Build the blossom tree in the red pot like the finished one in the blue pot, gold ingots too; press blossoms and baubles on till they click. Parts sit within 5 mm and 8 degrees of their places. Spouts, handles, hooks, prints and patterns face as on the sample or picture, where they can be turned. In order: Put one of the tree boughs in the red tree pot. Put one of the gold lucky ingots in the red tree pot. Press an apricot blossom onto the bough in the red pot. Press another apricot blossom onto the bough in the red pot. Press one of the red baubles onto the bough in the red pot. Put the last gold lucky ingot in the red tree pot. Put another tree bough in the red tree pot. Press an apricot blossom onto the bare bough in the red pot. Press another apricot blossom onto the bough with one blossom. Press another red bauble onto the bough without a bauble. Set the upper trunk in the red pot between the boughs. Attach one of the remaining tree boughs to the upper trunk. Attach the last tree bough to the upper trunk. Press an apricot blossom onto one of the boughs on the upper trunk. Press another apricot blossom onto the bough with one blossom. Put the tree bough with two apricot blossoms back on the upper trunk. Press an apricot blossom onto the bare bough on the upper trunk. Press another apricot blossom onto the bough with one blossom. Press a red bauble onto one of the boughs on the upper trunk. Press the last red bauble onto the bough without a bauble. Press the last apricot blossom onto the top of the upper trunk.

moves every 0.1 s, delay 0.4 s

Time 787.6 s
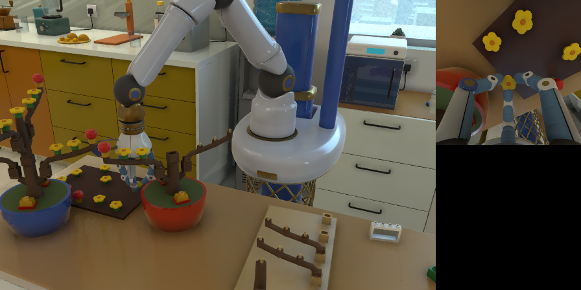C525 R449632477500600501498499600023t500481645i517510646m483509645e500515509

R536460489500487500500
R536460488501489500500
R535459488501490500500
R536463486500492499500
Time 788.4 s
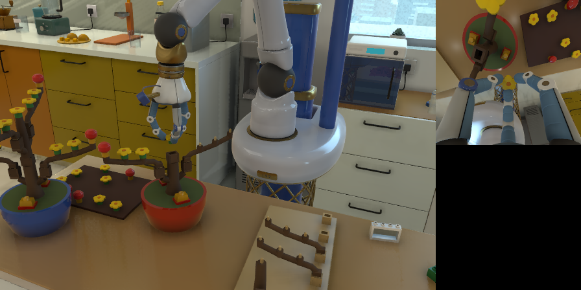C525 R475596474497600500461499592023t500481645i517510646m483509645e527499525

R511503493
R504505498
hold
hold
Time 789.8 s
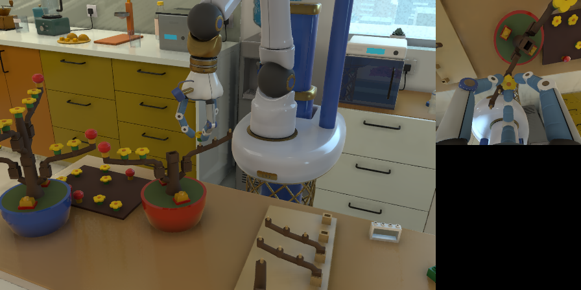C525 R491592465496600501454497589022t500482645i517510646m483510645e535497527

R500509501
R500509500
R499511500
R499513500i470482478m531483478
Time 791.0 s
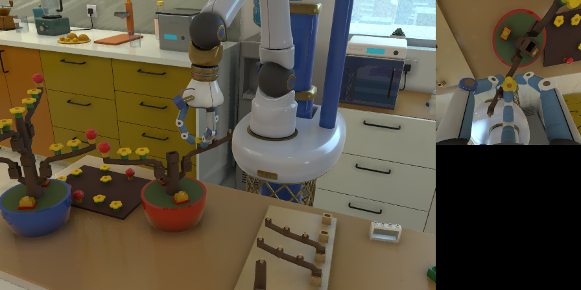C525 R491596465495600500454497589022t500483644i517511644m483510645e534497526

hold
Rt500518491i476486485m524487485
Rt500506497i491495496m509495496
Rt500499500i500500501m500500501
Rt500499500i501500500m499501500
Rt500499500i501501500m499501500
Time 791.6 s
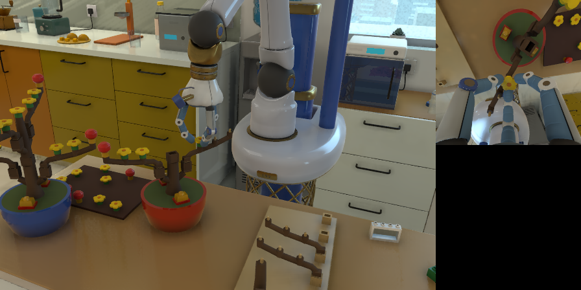C525 R491595465495600501454497589022t500482645i517510645m483509645e534497526

Rt500498499i501501499m499501499
Ri501501499m498501499
Ri501501499
Rt500499500
Rt500498501i501500501m499501501
R500499500t500497501i502500501m498501501
R500494500t500496501i502501501m498501501
R499490500t500497502i502501501
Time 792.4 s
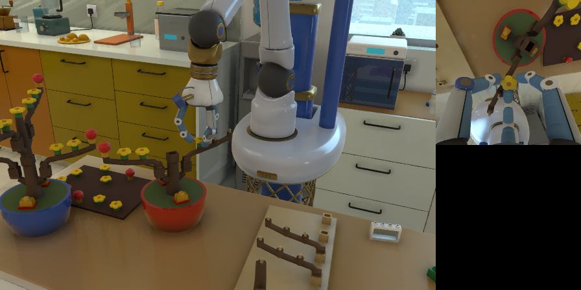C525 R491595465495600501454497589030t500478644i520512645m479511645e534497526

R493488501500497500500t500498501m499501501
R483488501500493500500t500499501
R471492503501489501500
R463497504501485501500
R461504507501483501500
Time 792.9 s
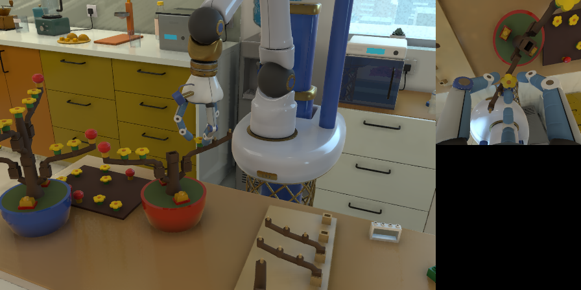C525 R491593465495600501454497589035t500474646i522513646m478513646e534497527

R460511510501482502500e479506496
R463516512501481503500
R466519513500481502500
R469520513501481502500
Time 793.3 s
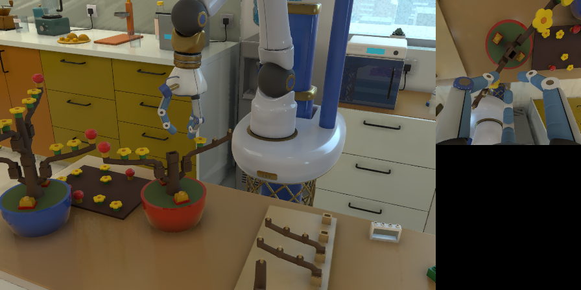C525 R480590466495600501441496580037t500473647i523513646m477513647e531498525

R470520513501481503500
R470521514501481503500
R471522513501482503500
R470523511502481503500
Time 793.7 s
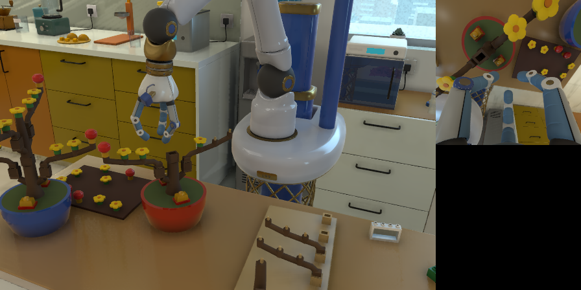C525 R463596470493600500421494561037t500473647i523513647m477513647e521501523

R470524509502481503500
R470526505502482503500
R470529499502482503500
R472530491502482503500
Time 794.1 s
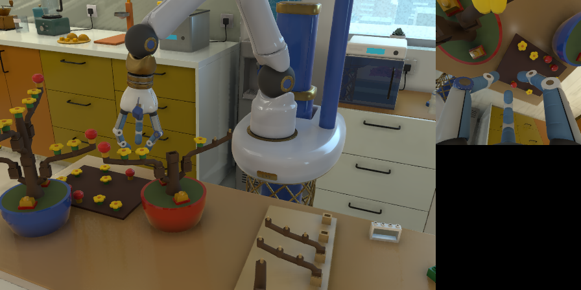C525 R450606476489599499407490536037t500473647i523513647m477513647e513504521

R475529485502483503500
R481525482501487503500
R486520482501490502500
R492514488500494502500
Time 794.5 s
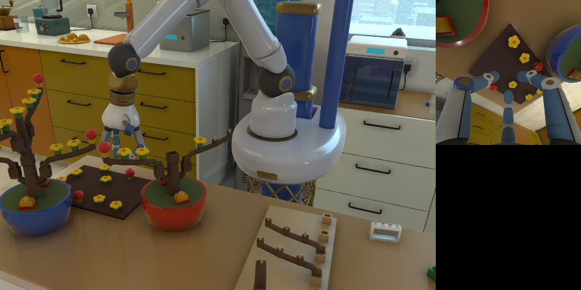C525 R437617478486599499401487508037t500473647i523513647m477513647e501511519

R496510494500497501500
hold
R500501500
hold
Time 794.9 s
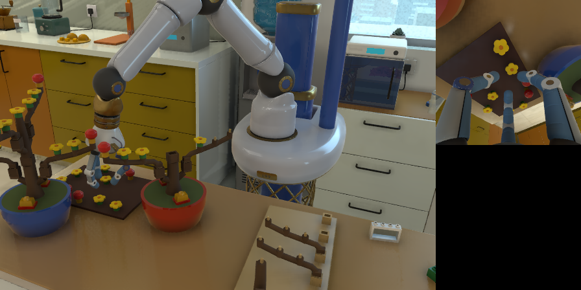C525 R428628471484599498402484487037t500473647i523513647m477513647e491520513

hold
R500500500
hold
hold
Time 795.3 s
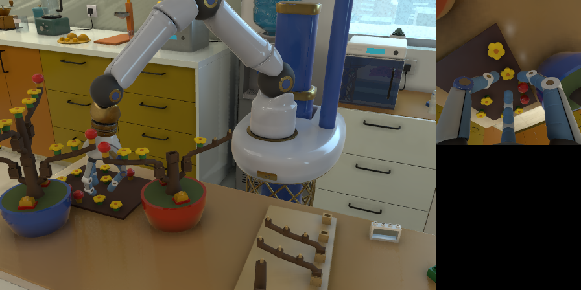C525 R427631469483599498403483484037t500473647i523513647m477513647e490522512

R499506500
R499512500
R498515500
R498515500
R498512500
R498507499
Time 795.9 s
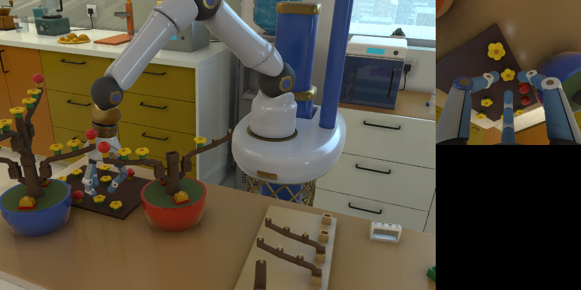C525 R427633469483599498403483484037t500473647i523513647m477513647e490523512

R500504500
hold
hold
R500499500
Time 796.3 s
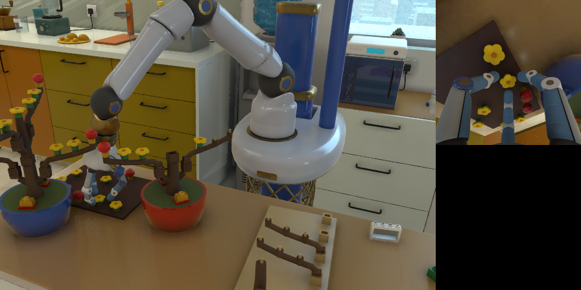C525 R426639469483599498403483484037t500473647i523513647m477513647e487526510

Rt500503500i498499500m503498500
Rt500505500i496497500m505497500
Rt500505500
Rt500505500i496497500m505497500
Rt500504500i496498500
Rt500509496i489494494m512493494
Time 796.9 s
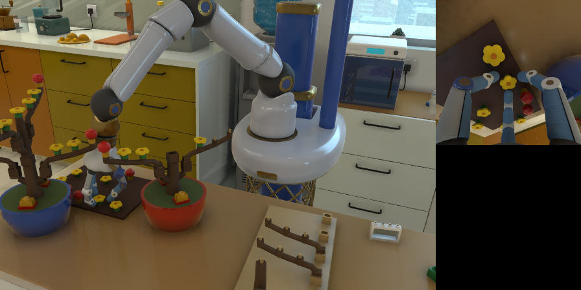C525 R426639469483599498403483484037t500474647i523513647m477513647e487527510

Rt500517491i478488487m522487486
Rt500518490i476486485m524486484
Rt500516492i479488488m522488487
hold
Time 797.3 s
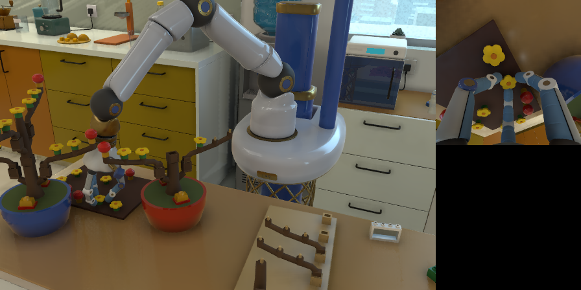C525 R426639469483599498403483484027t500479647i519511647m482511647e487527510

Rt500516492i478488487m522488487
Rm522488486
R500499500
R501495500
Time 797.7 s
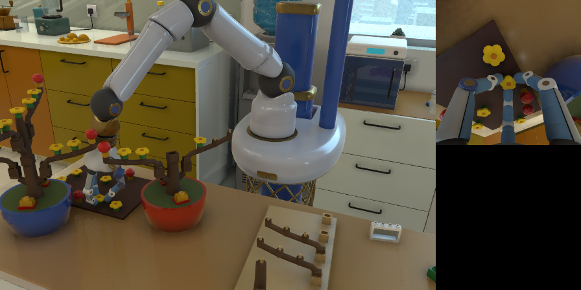C525 R426639469483599498403483484023t500481646i518510646m483509646e487527510

R502490501
R505486505499503500500
R507481509499506500500e510485511
R512473514499510500500
R517468518498513500500
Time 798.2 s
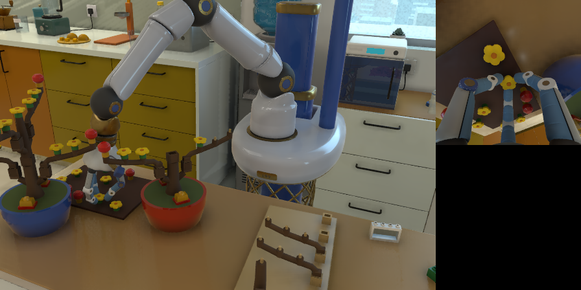C525 R426638469483599498403483484023t500481646i518510646m483509646e487526510

R523466518497516499500
R527466515497517499500
R530468510498518499500
R533471506498518499500
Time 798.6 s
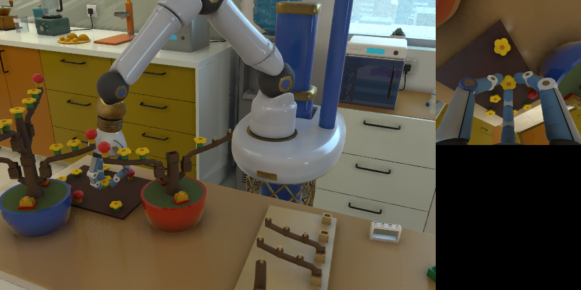C525 R430628474482598498402482496023t500481646i518510646m483509646e492519514

R534474502498518499500
R535475499499518498500
R534474496499518498500
R534474495499517499500
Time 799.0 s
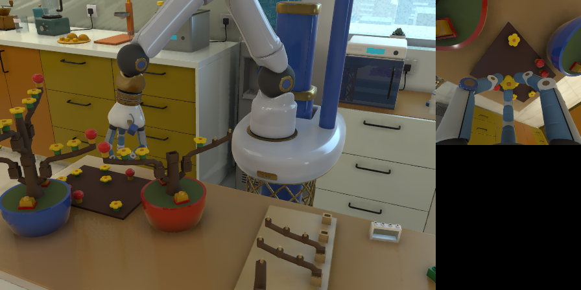C525 R442614480482598498404483522023t500481646i518510646m483509646e506508520

R534473494499517499500i477489486m523489486
R534473493499518499500
R534474492500518499500
R537476491501518499500
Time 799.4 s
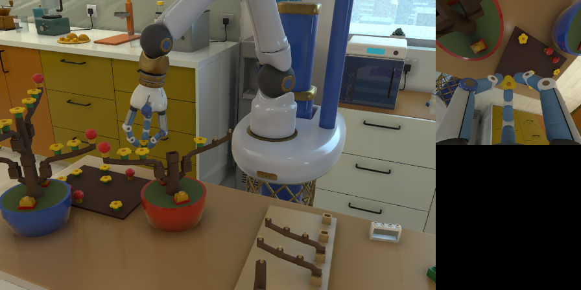C525 R457603479483599500413485547023t500481646i518510646m483509646e521501524

R541480489502518499500
R543486487503517499500
R543493486503516499500
R540498487504514499500
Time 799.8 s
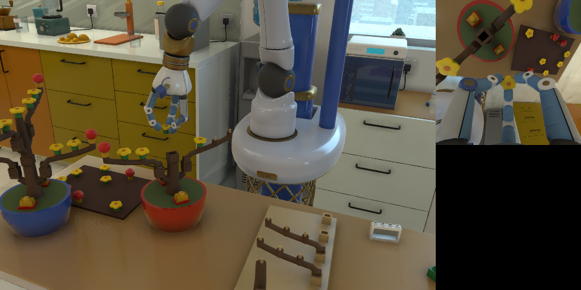C525 R472591477483599504428486568023t500481646i518510646m483510646e532497529

R534501489504511499500
R526504491503508499500
R515506494501505499500
R506506498
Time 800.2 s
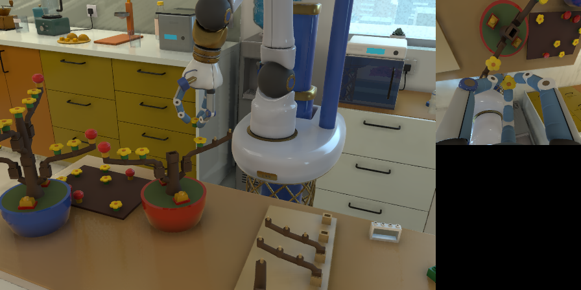C525 R490586472485598511447483583023t500481646i518510646m483510646e539496531

R501504500
hold
hold
hold
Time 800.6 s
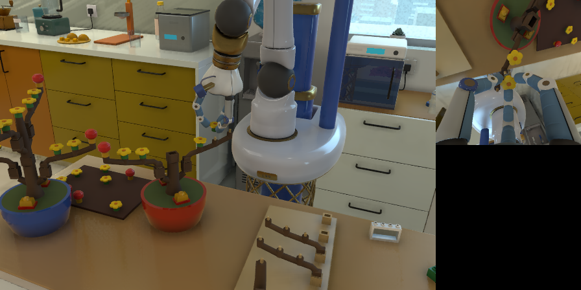C525 R500588469487598516456480588023t500481646i518510646m483510646e539497529

hold
R500503499499500499500t500522488i470485480m529484480
R500506499t500523486i469485478m531484478
R499507500499500499500t500524486
R500506500i468484477m531484477
R500506500
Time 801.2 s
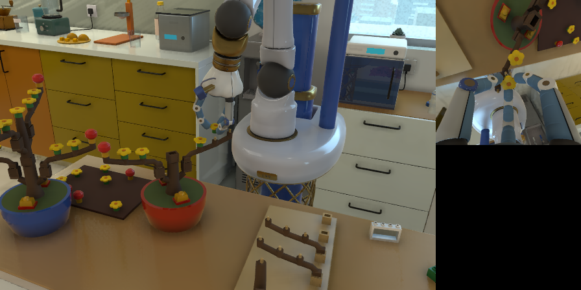C525 R500589469488598516456480588023t500481646i518510646m483510646e538497529

R500507500
R500508500
R500508500
R499508500
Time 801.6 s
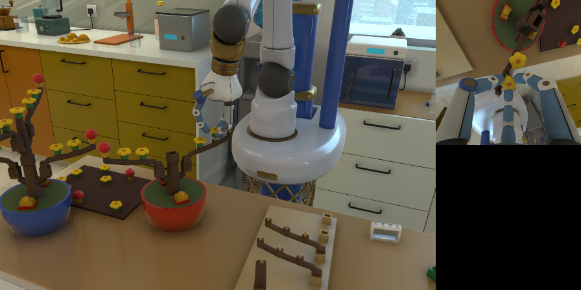C525 R500591469489598515456482588022t500482645i517510645m483510646e538497528

R498509500t500522488i469483478
R498510500
R499511500t500522488i471481479m532482477
hold
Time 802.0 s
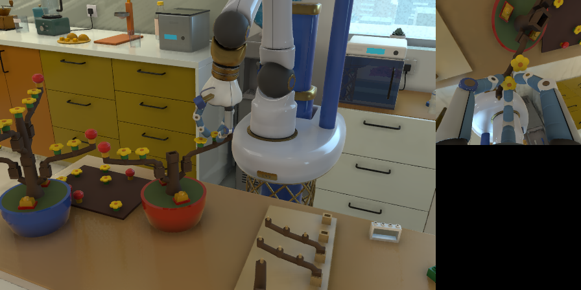C525 R500594469489598515456482588022t500482645i517511645m483510646e537497527

R499508500
R499502500
R499496500
R500497501
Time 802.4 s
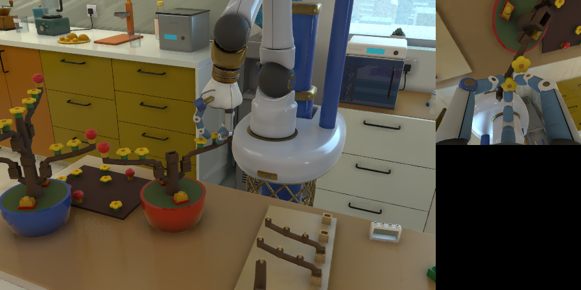C525 R500595469489598514456482588022t500483644i516512644m482510645e537497526

hold
hold
R500499500
Rt500518490i476486485m524486485
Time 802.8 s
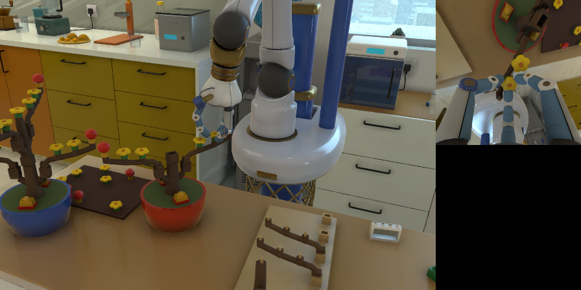C525 R500594469489598515456482588022t500483644i517511645m482510645e537497527

Rt500506497i491495496m509495496
Rt500499500i500501500m499500500
Rt500499500i501501500m499501500
Rt500499500i501501500m499501500
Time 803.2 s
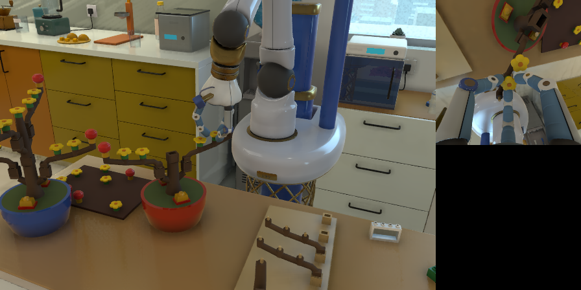C525 R500594469489598515456482588022t500482645i517511645m483510645e537497527

Rt500498500i501501500m499501500
Rt500497500i502501500m498501500
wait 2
Rt500498500i502500500m499501500
Rt500497501m498501500
Rt500497501
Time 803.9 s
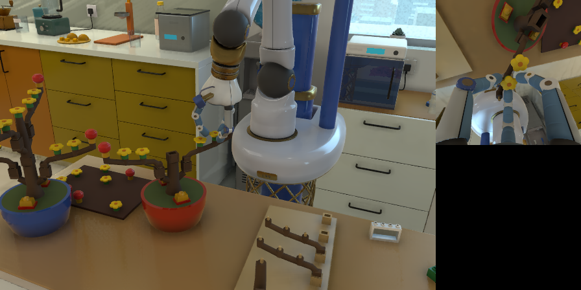C525 R500594469489598515456482588030t500478645i520513646m479511646e537497527

R500499500i502501501
R501495499m499501501
R500490499
R494486502499497499500t500499500m500501500
R485484505499494498500
R473485510499491497500
R462490514498488496500
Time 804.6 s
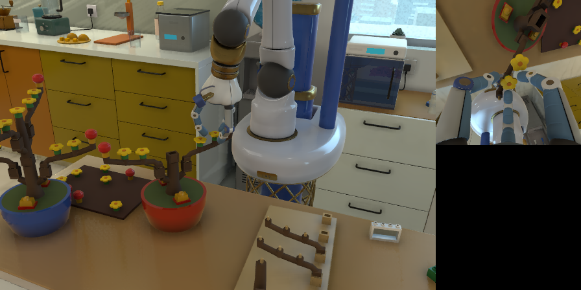C525 R500593469489598515456482588037t500474646i523513646m477513646e537497527

R456501517497484495500
R455513517497482496500
R458522518498482497500
R463526519498482497500
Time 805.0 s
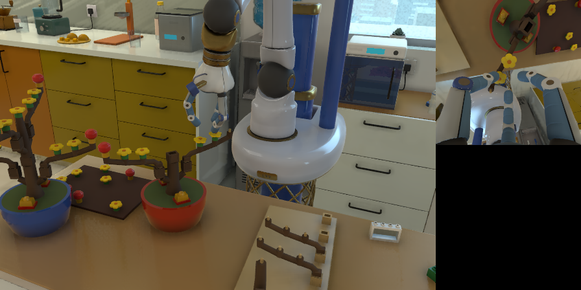C525 R494586471491599512448485584038t500473646i523514647m477514646e538497530

R467528522498481498500
R470528524498481498500e477505500
R472529525499481498500
R472530525499481499500
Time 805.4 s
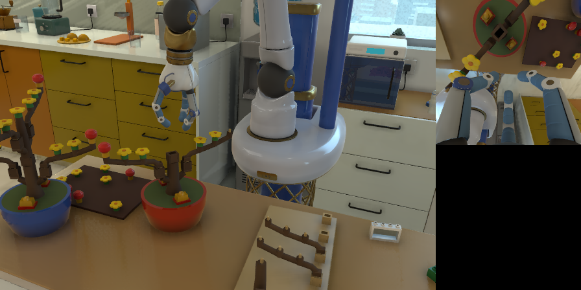C525 R475591478495600507428492569038t500473646i523514647m477514646e531498528

R472531523499481500500
R470532522499481500500
R469533519499482499500
R470533516499483500500
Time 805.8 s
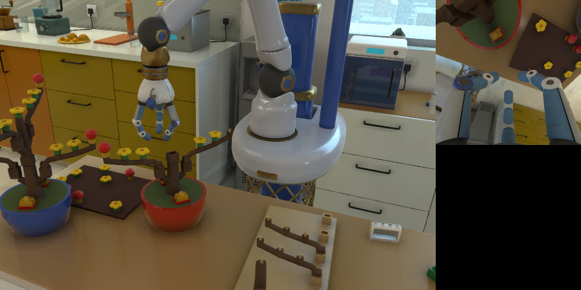C525 R461603488499600503412497547038t500473646i523514647m477514646e520500526

R474528512499486501500
R479522509499490500500
R488516505500495500500
R495510501500498501500
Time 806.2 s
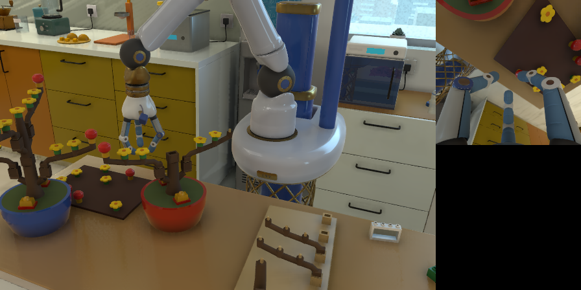C525 R448618497500600501402500520038t500473646i523514647m477514646e507506525

R499504499
hold
hold
hold
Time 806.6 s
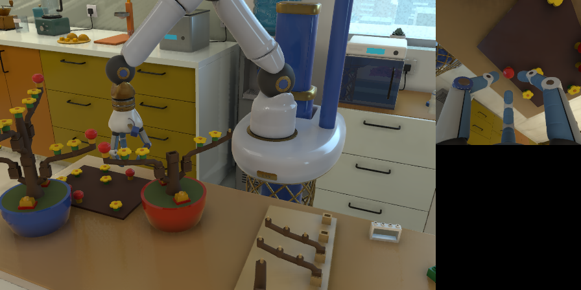C525 R440627501501600500400501505038t500473646i523514647m477514646e496513526

hold
R501506501i498499499m501499500
R501512501t500506498i492495497m507495497
R501515500t500501500i498499500m501499500
R500515500t500506498i492495497m508496497
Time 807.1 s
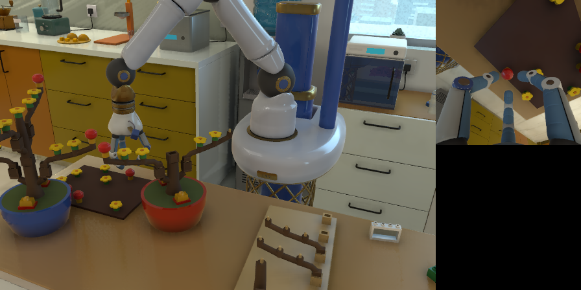C525 R439629501500600500400500504038t500473646i523514647m477514646e496513525

R500512500t500499502i503502502m498502502
R500508500t500499501
Rm496502502
R500501501
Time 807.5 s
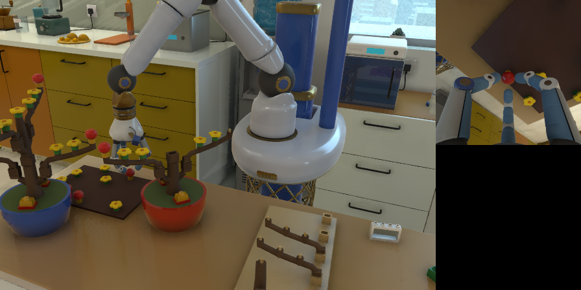C525 R439634501500600500400500504030t500476645i519511645m480511645e494514525

Ri501500500
R500500500
Rt500502500i497498500m502498500
Rt500505500i495497500m504497500
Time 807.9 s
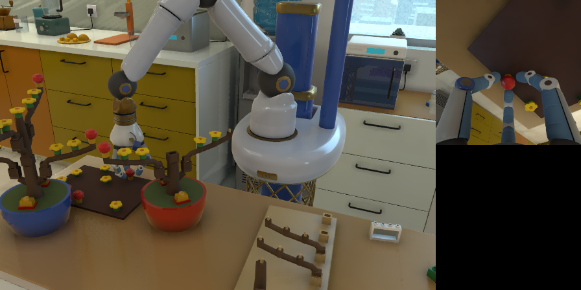C525 R439637501500600500400500504033t500475646i521512647m479512647e492516524

hold
Rt500505500i495497500m505498500
Rt500502500i498499500m502499500
Rt500509496i488493494m512493494
Rt500517491i478487485m522487486
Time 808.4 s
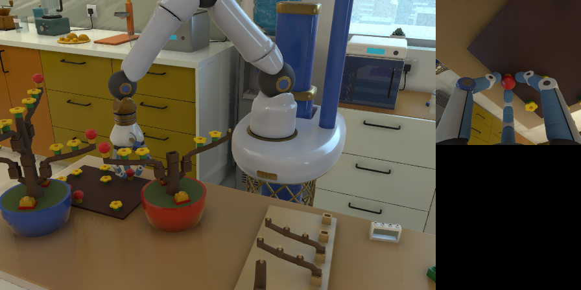C525 R439637501500600500400500504028t500478646i519511647m481511647e492516524

Rt500519490i475486483m524486484
Rt500517491i477487485m522488486
hold
Rm523488486
Rt500517491
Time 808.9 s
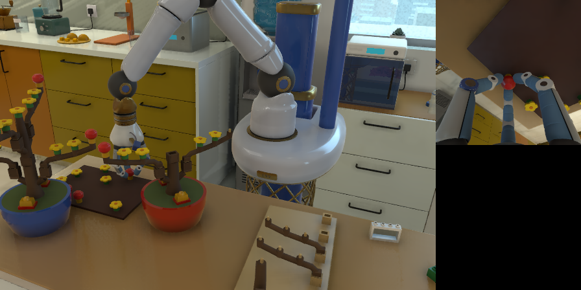C525 R439637501500600500400500504020t500482646i516509646m484509646e492516524

R500499500i477487485m523487485
R500495500
R501489500
R506484496
R513479492
